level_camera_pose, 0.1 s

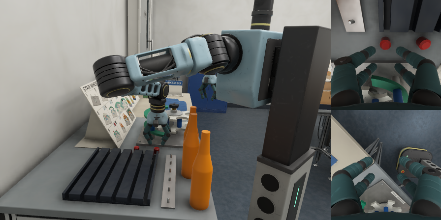R 271 304 1325, 4 100 1, 76 -2 -65, 45, tips 19 -31 131, 19 31 131, -19 31 131, -19 -31 131. L -20 398 889, 1 100 9, -100 0 6, 35, tips 19 26 131, 19 -26 131, -19 -26 131, -19 26 131. Base. Camera 426, 1 29 96, 100 -4 0
R568576581504600501576498435045t500500500i500500500m500500500r500500500 L495599472501600509400500506035t500500500i500500500m500500500r500500500 B500500500

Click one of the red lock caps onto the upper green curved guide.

R568576581504600501576498435046r500499500 L495601472501600509400500506036m500499500
